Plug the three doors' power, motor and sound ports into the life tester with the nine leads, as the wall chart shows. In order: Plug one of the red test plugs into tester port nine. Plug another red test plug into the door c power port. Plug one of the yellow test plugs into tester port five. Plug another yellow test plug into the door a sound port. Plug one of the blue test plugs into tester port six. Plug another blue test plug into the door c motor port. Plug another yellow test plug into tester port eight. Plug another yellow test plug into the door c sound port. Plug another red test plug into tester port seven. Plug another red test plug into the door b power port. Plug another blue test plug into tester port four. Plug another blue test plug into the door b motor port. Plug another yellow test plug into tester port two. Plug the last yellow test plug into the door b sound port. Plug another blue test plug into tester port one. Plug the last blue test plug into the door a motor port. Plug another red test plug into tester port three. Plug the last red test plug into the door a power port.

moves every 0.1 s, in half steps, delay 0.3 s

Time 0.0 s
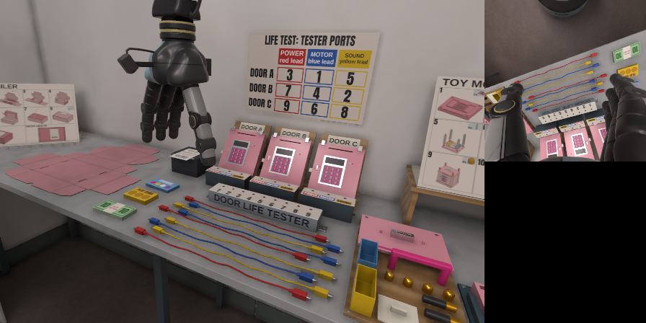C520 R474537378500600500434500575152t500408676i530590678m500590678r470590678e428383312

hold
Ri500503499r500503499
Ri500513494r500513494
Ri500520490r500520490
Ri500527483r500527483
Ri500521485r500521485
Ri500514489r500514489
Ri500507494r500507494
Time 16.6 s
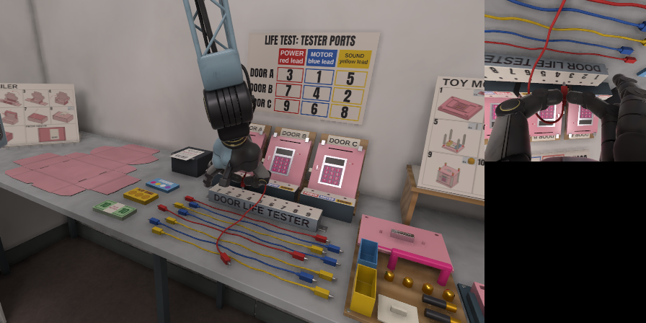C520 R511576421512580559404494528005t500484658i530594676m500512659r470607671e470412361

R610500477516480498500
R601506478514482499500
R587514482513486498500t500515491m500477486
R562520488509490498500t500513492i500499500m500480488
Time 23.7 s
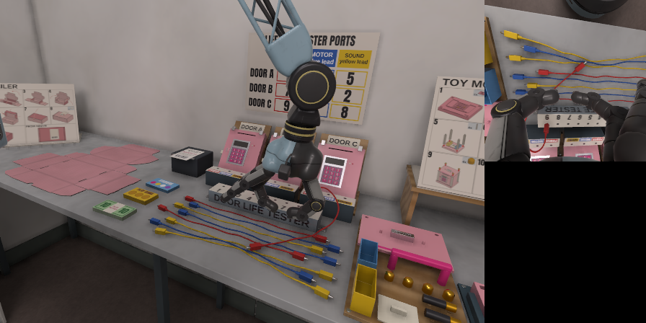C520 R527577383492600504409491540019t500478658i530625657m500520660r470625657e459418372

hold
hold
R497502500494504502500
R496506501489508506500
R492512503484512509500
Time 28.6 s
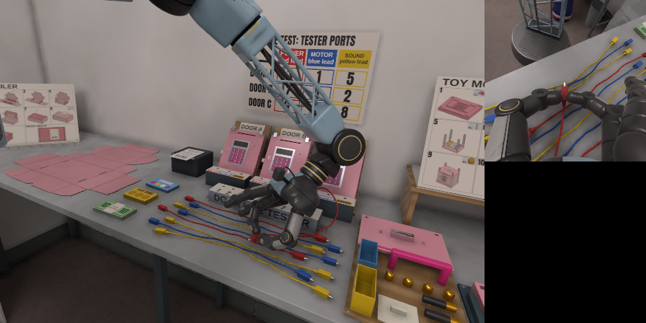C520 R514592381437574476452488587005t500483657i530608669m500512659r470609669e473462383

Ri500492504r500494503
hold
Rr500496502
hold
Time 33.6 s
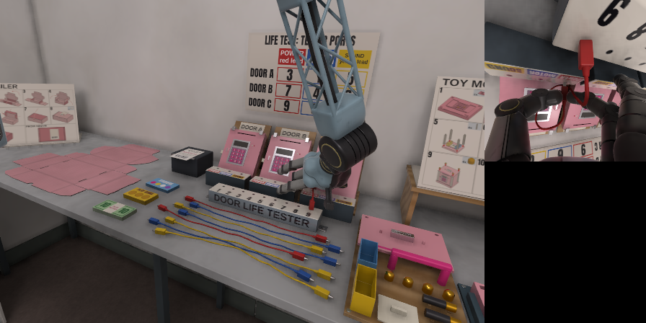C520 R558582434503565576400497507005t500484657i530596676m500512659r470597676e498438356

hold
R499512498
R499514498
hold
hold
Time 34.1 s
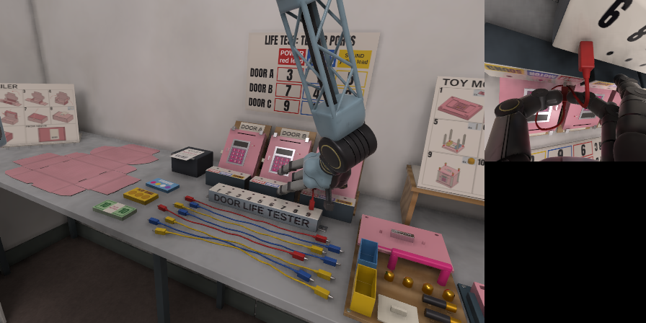C520 R558582434504565576400497507005t500484657i530596676m500512659r470597676e498438356

R499504498
R499494498
R500486500
R500480500
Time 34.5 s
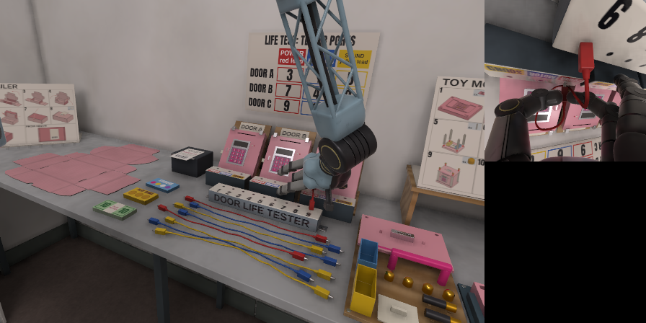C520 R557582433504565576400497507005t500484657i530596676m500512659r470597676e498438356

R500484500
hold
hold
hold
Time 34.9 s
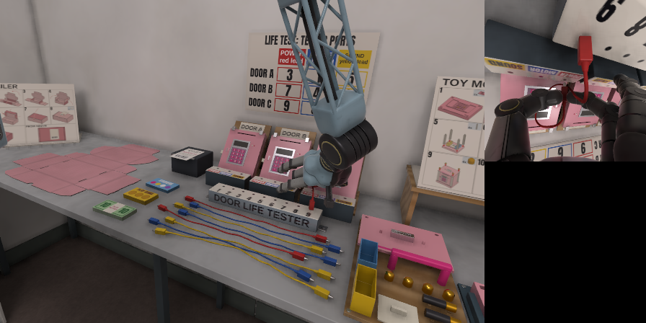C520 R557580433503565576400497508005t500484657i530596676m500512660r470597676e497436355

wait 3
R501504502502496499500
R502510503502494499500
R502516503502494499500
R500518500
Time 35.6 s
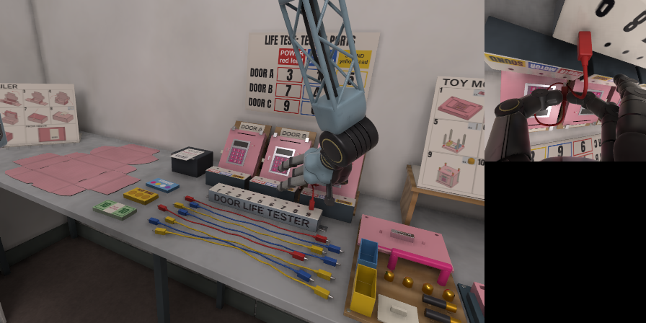C520 R557579434503565576400497506005t500484657i530596676m500512660r470597676e498436355

R500514500
R500508500
R500508500
R502506499
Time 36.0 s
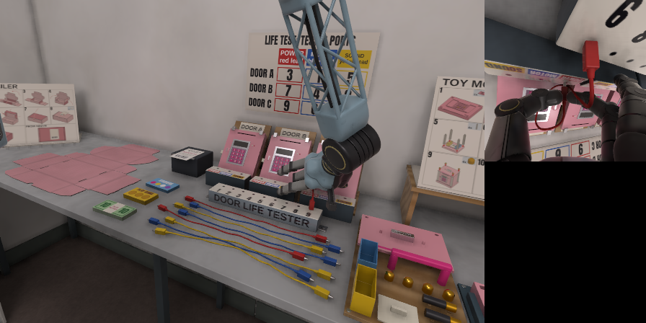C520 R558582434501564576400497504005t500484657i530596676m500512659r470597676e499440355

hold
hold
R502492499
R500482497
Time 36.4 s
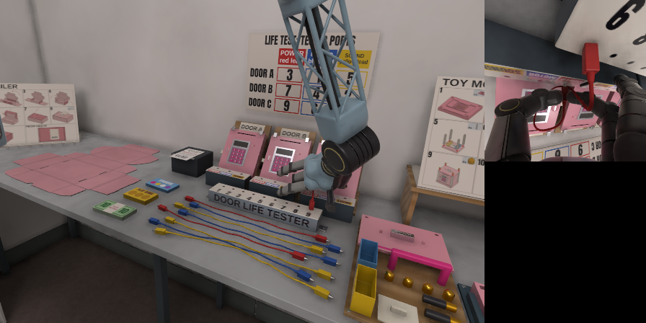C520 R557583434501564577400497503005t500484657i530596676m500512660r470597676e499440355

R499476496t500515492i500499500m500475484r500499500
R498476494
R499488486
R499502478r500499500
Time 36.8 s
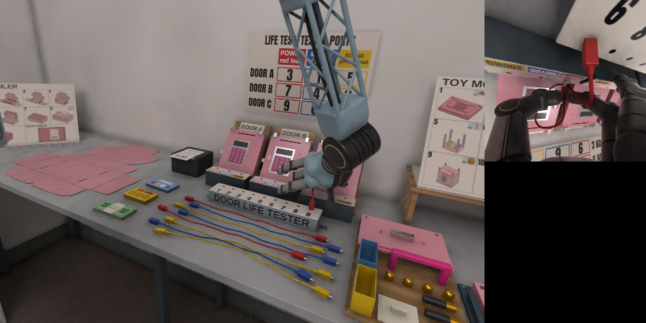C520 R558581434501564576400497504005t500484657i530596676m500512660r470597676e499439355

R500514483
R501522494
R500518507
R500508513
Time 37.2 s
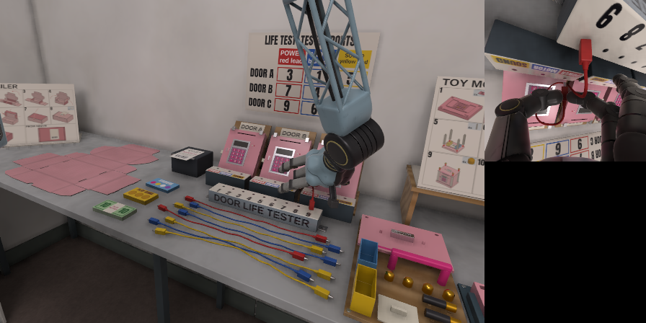C520 R557580430501565576400497504005t500484657i530595676m500512660r470595676e499436354

R500500517
R500500517
hold
hold
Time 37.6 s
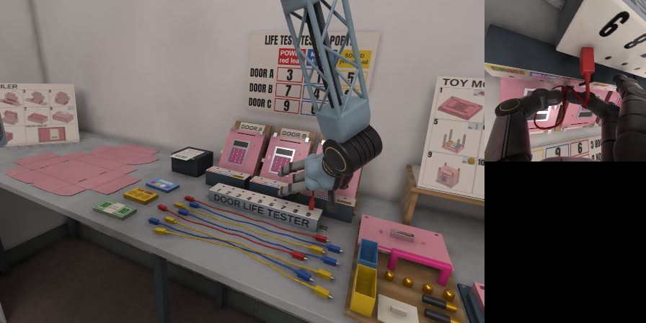C520 R557582433501565576400497504005t500484657i530595676m500512660r470595676e499439355

R500506500
R500512500
hold
hold
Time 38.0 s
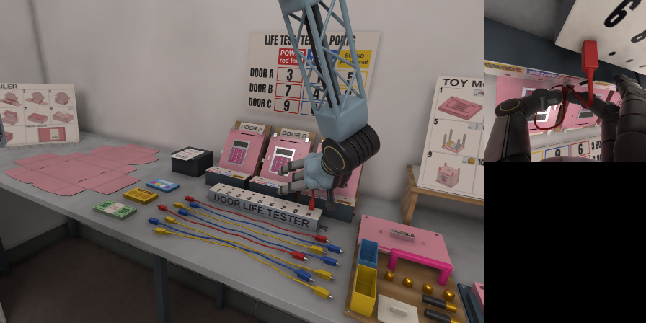C520 R557582434501565576400497504005t500484657i530595676m500512660r470595676e499440355

R500506500
hold
R500506500498498501500
R502508499498488501500e502516506
R502510499500480500500
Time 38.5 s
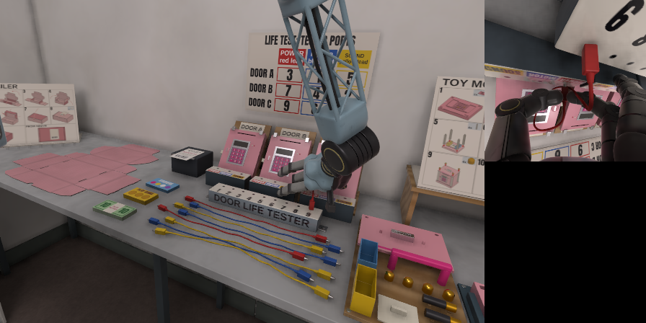C520 R557583434501564576400498504005t500484657i530595676m500512660r470595676e499440355

R502510499500484500500
hold
R500508500
hold
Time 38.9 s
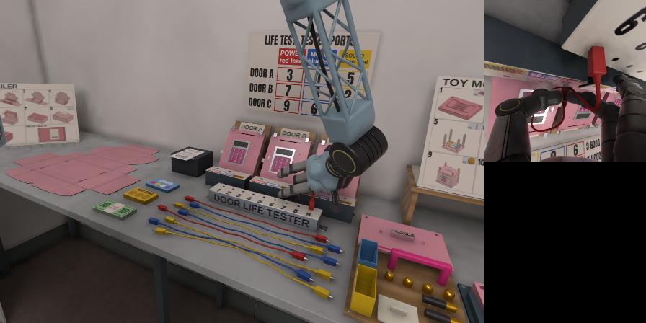C520 R558583434493565576400497494005t500484657i530595676m500512660r470595676e501443356

hold
R500504500t500510494i500508497m500482489r500508496
R500500500t500501498i500520489m500496496r500517491
R500498500t500494501i500525484m500507500r500523487
Rt500493501i500521485m500509500r500517489
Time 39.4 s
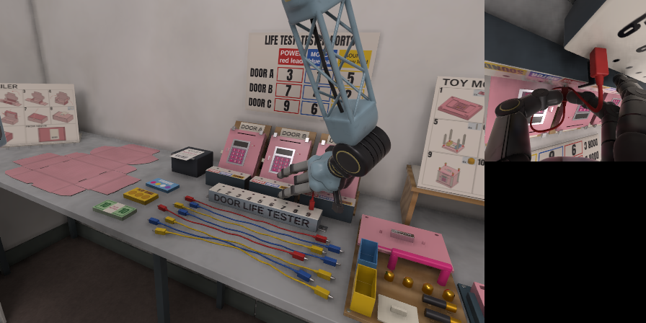C520 R558583434493565576400497493005t500484657i530595676m500512660r470595676e501443356

Rt500493501i500513490m500509500r500514489
R500498500497500500500t500497501m500504501
R497488502489498498500t500499500
R495480506480498497500m500499500
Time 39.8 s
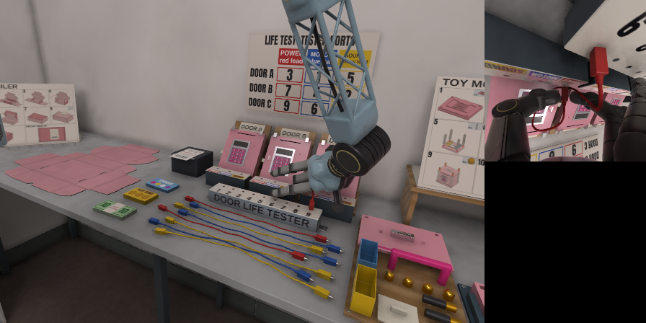C520 R558583434493565576400497493019t500478658i530623659m500520660r470619661e500443356

R498484507484500499500m500499500
R500494503493500500500
hold
hold
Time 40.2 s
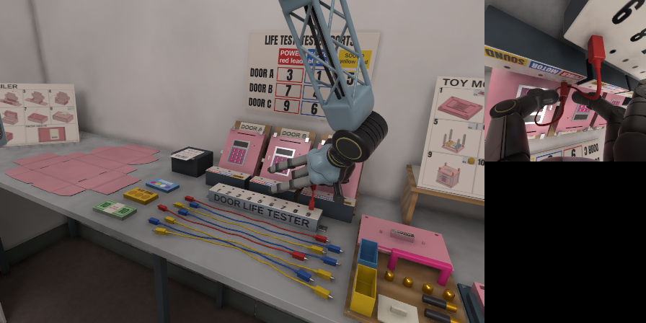C520 R557580435493572569400497492021t500477658i530625657m500521660r470624657e495439359

hold
hold
R499502498t500503500m500496500
Rt500505500m500495500
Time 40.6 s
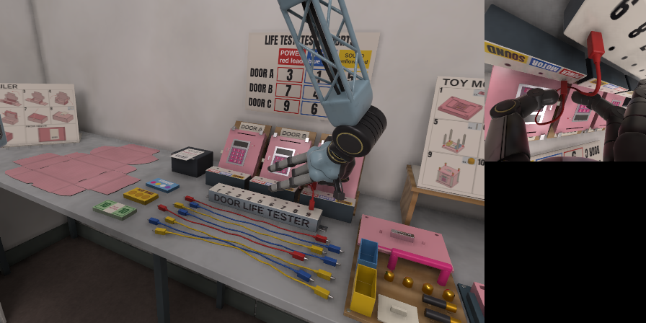C520 R557580435493572569400497492021t500477658i530625657m500521660r470624657e495439359

R500502500m500495500
Rt500504500m500495500
Rt500503500m500495500
Rt500503500m500495500
Rt500501499m500496498
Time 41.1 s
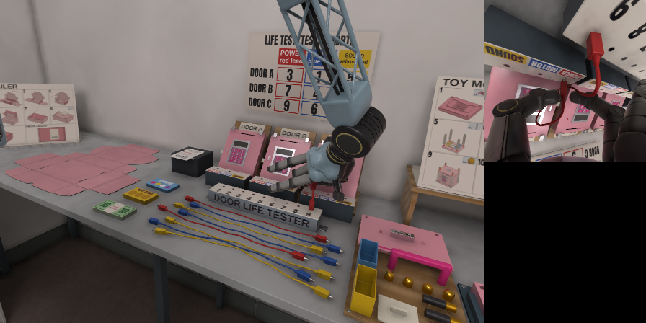C520 R557581435493572569400497492012t500481658i530625657m500516660r470624657e495439359

Rt500508496i500496503m500486492r500495504
Rt500514492i500493506m500478485r500493506
Rt500515491i500493506m500476484r500492506
Rt500515491i500492506m500476484r500492506
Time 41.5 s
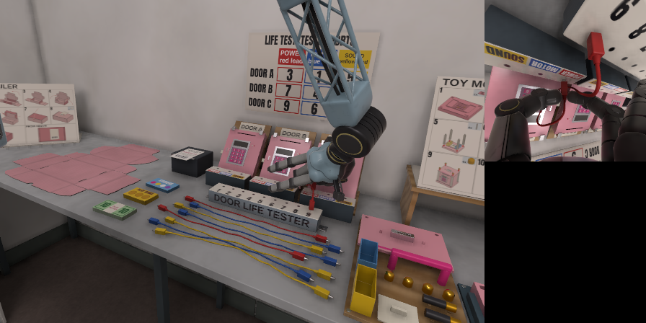C520 R557581435493572569400497492006t500483658i530624658m500512660r470623658e495439359

Rt500516491i500492506r500492506
Ri500492506r500492505
Ri500492505r500492505
R500504500500492500500i500492505m500475483r500492505
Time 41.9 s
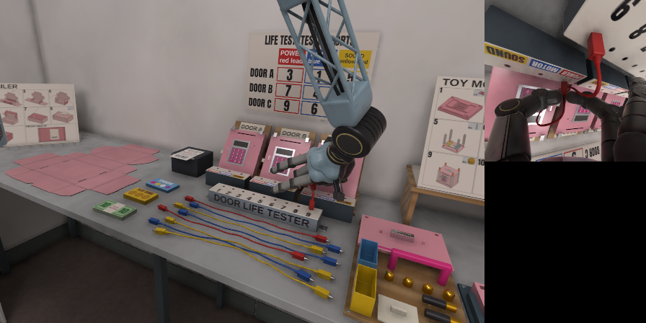C520 R557581435493572569400497492005t500483658i530614666m500511660r470613666e495439359

R501510502500476500500i500494504r500492505
R501514502500482500500i500493504r500492505
R498516501500508500500i500495502r500493504
R497516500
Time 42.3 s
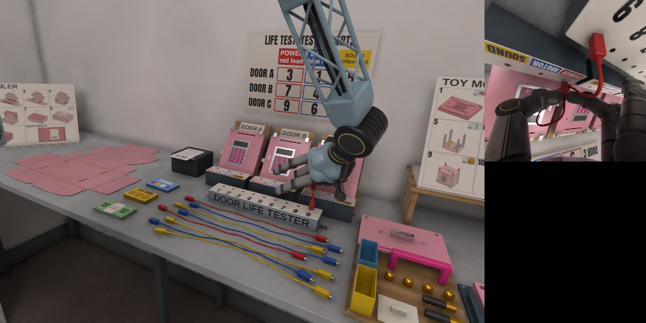C520 R557581435488572568401498485005t500484658i530605672m500512660r470603672e497441359

R498516501500492500500i500497501m500475484
Ri500495502
R498512501500510503500
R497512500498522501500
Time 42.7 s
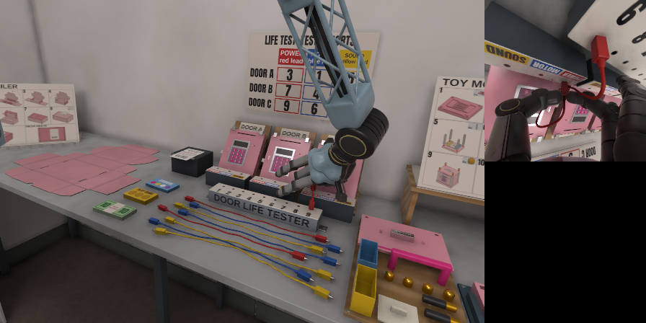C520 R557582435488572568401498485005t500484658i530599674m500512660r470597676e497442359

R497512500500514500500
R497510500
R499508498
R499506498
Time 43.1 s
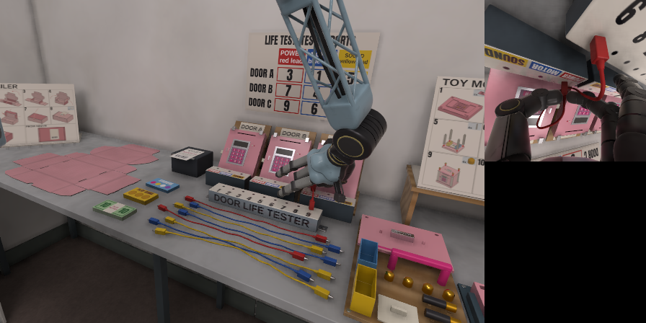C520 R557582435493573569400498492005t500484658i530595676m500512660r470597676e496441359

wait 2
R499502498
R499498498
hold
R498498501
hold
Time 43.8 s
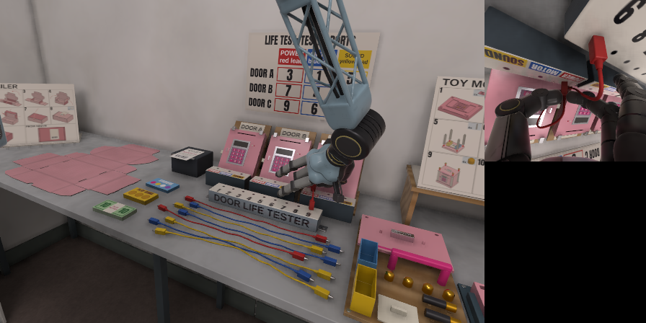C520 R557582435493573569400498492005t500484658i530595676m500511660r470597676e496440359

hold
R500500500t500515491i500502499m500477485r500502499
Rt500507495i500513493m500489492r500513492
R500502500t500497499i500525484m500504498r500517490
Rt500494500i500521487m500509500r500522485
Rt500493501i500514490m500510501r500516489
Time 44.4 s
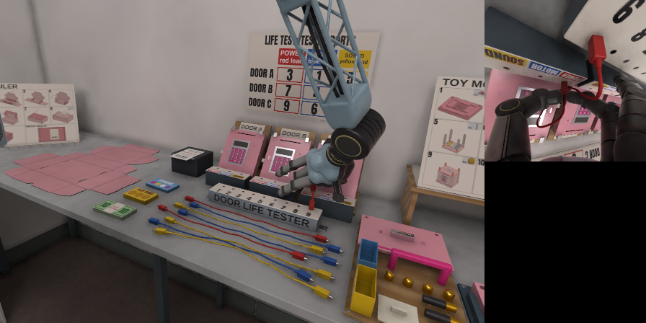C520 R557582435493572569400497492004t500483658i530596675m500511660r470598675e496440359

R499500498t500494501i500508494m500508501r500511491
R501494494t500498500i500506495m500503500
R500484490
R500472483496502501500m500499500r500503497
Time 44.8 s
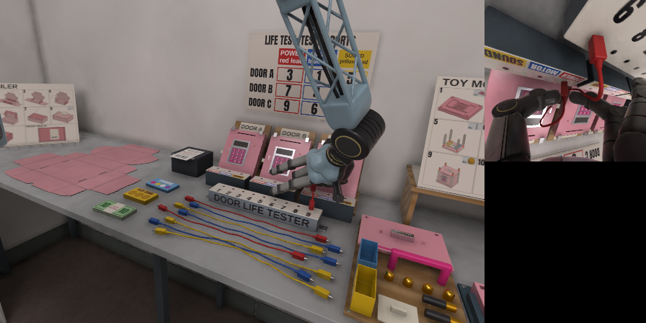C520 R557582435493572569400497492018t500478658i530620661m500520660r470622660e496440359

R499466478492508503500
R495470481488514504500
R491480482479520506500
R489486486475524507500
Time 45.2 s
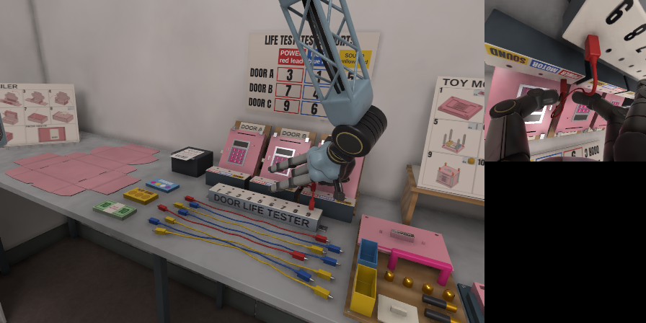C520 R557578432494574567400497494021t500477658i530625657m500521660r470623659e494435358

R487488490474526509500
R488492487473526511500
R489494486472526513500
R488492487474528515500
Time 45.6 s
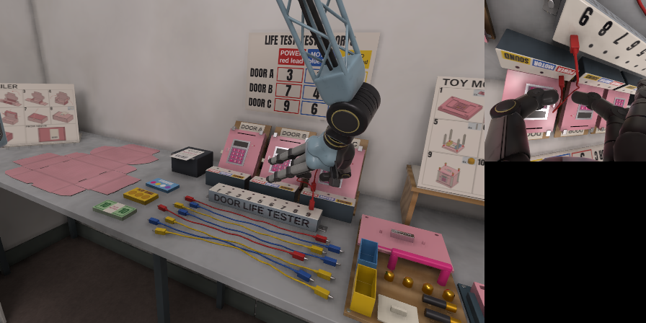C520 R555574428500582557401492510021t500477658i530625657m500521660r470623659e484428362

R489492486474528515500
R485484481475526517500
R479478473477526520500
R478468464481524522500
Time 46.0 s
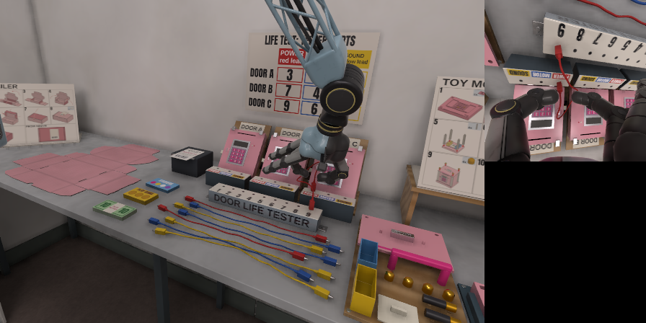C520 R553572425500591541406486532021t500477658i530625657m500521660r470623659e473427370

R478462461485520519500
R483466470489514516500
R487476482493508510500
R496490491496504505500
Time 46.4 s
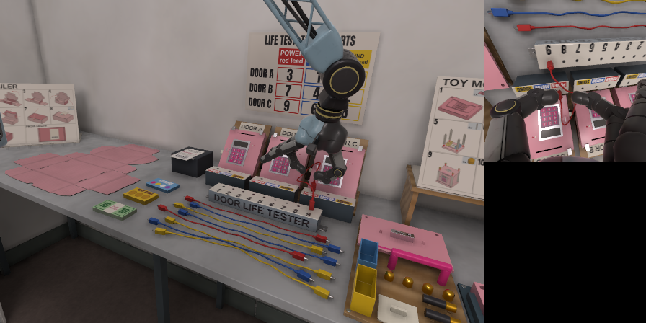C520 R549567419494596528416480551021t500477658i530625657m500521660r470623659e467426372

R498496497
hold
hold
hold
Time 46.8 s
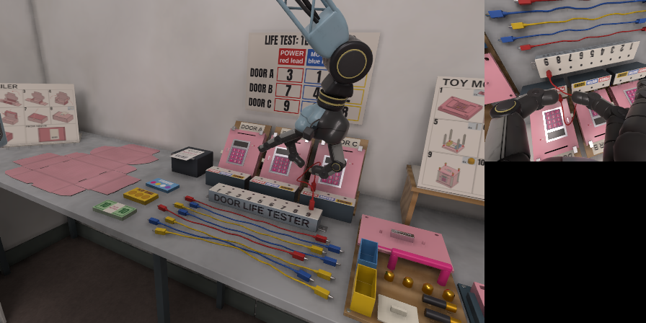C520 R546563415490596525421477557021t500477658i530625657m500521660r470623659e466424372

R489504496497504502500
R474508492494508505500
R450516487489514508500
R434522482486520511500
R423526478482524513500
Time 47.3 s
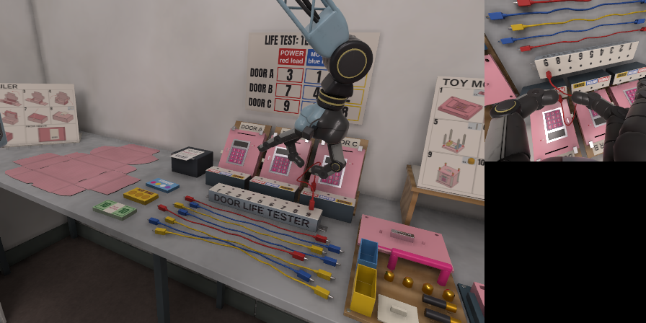C520 R545563414489597523422477559021t500477658i530625657m500521660r470623659e464424373

R417526477480526517500
R415528477480528517500
R415530477482528519500
R416528476485526519500
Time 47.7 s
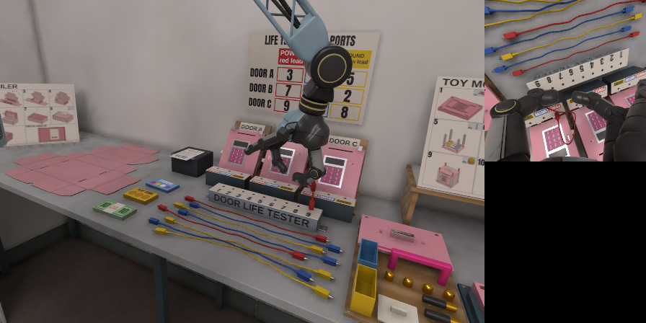C520 R530568411484597515434478572021t500477658i530625657m500521660r470623659e455425378

R419528476486526521500
R419528476487526522500
R416528476488526524500
R418528474491526524500
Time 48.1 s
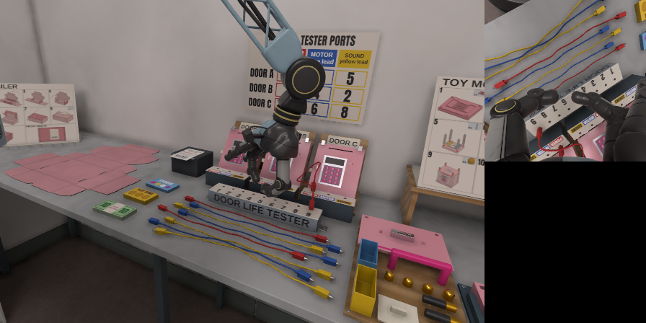C520 R512574406473596508454480587021t500477658i530625657m500521660r470623659e449427381

R418528474491526524500
R419528476494526525500
R418528474495526526500
R419528473497528525500
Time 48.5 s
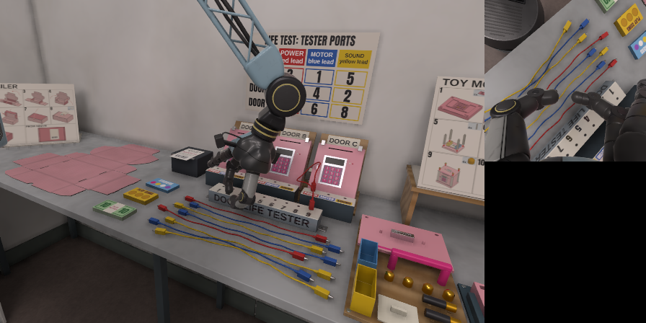C520 R494580400459591508476481595021t500477658i530625657m500521660r470623659e448429382

R421528475497528525500
R423526475498526524500
R432524476501522522500
R450516483502516516500
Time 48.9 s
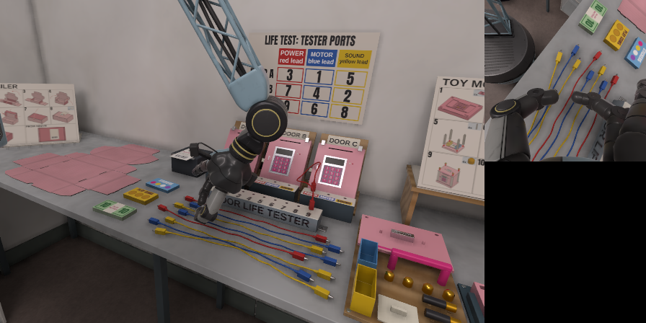C520 R475586395446583514499483598021t500477658i530625657m500521660r470623659e451431382

R469510489500512510500
R485504494
R495502496500502503500
R500500500501500502500
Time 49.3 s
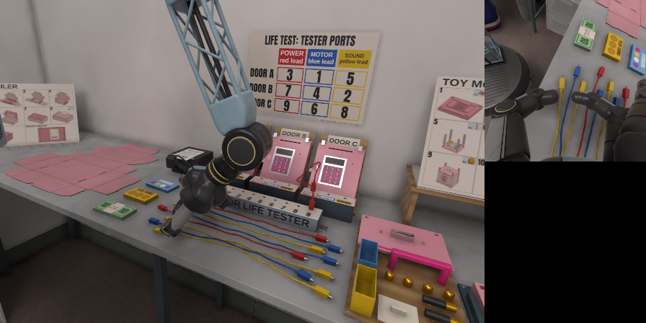C520 R462590392438575523516484597021t500477658i530625657m500521660r470622659e455434382

R500500500
hold
hold
R494510502500498500500
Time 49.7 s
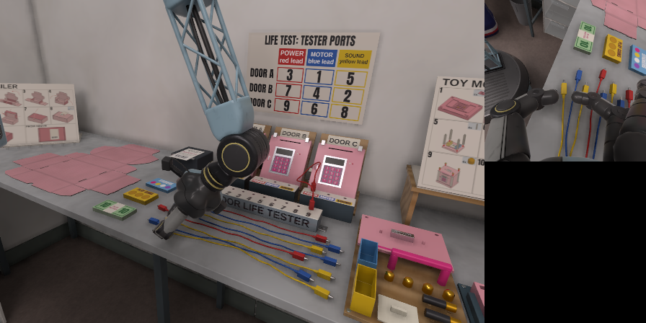C520 R461591391437574524518484597021t500477658i530625657m500521660r470622659e456434382

R486522505500496497500e488520511
R482532509e486526515
R483532508500498497500e492528513
R491526504
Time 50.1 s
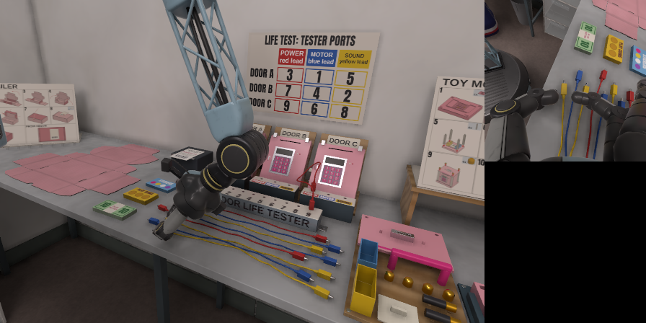C520 R460593392437574523517483597021t500477658i530625657m500521660r470622659e455436383

R500514503
R501506502
hold
hold
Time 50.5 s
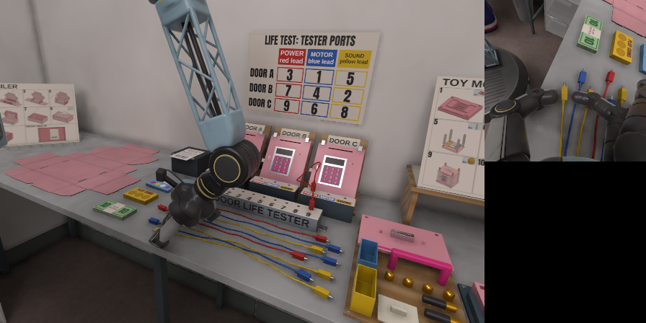C520 R457599393437575523516483597021t500477658i530625657m500521660r470622659e454440385

R502502499501500502500t500503500m500497500r500502498
Rt500504500m500495500
R503504498501498502500m500495500
Rt500504501m500495500
R500502500m500495500
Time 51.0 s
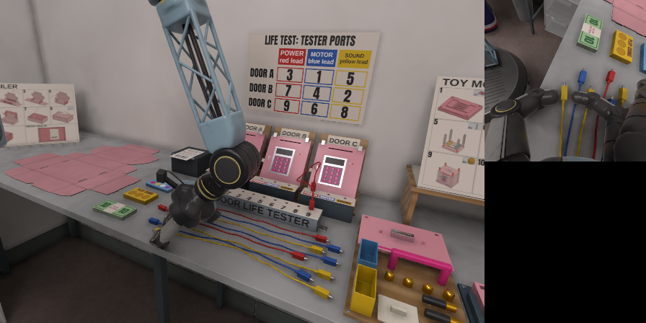C520 R457599393437574523516483597018t500478657i530625657m500519660r470622659e454441385

Rt500503501m500495500
Rt500499500m500499500
R500500500t500505497i500497503m500490495r500501499
R498488497t500511494i500493506m500482489r500498502
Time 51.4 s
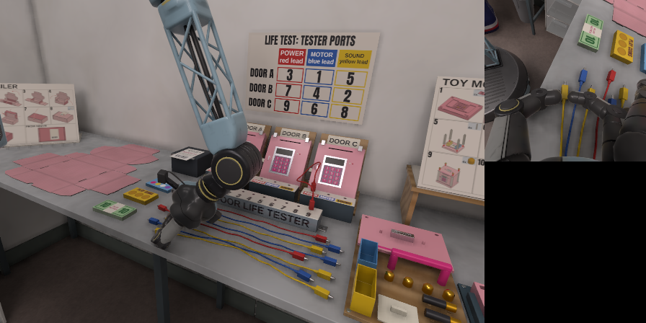C520 R458599393437574523515483597008t500482658i530625657m500513660r470622660e455441385

R498474494t500515491m500476483r500494505
R500464493t500512493i500492506m500481488r500491507
R501466494t500509495i500492506m500486492r500490507
R499480496t500507497i500492506m500489494r500492506
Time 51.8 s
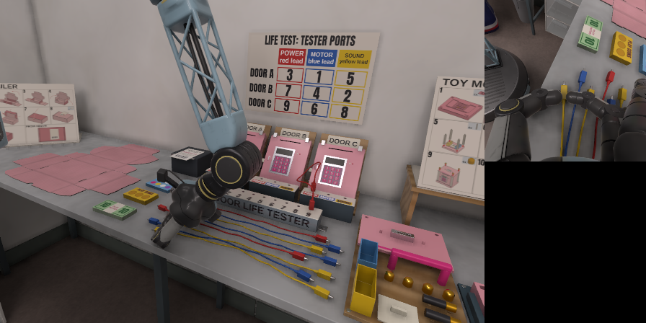C520 R457597392437574523515483597005t500483657i530621661m500511660r470620662e455440385

Ri500492505r500494504
Ri500492505r500495503
Ri500492505r500498501
R497498500i500492505r500498501
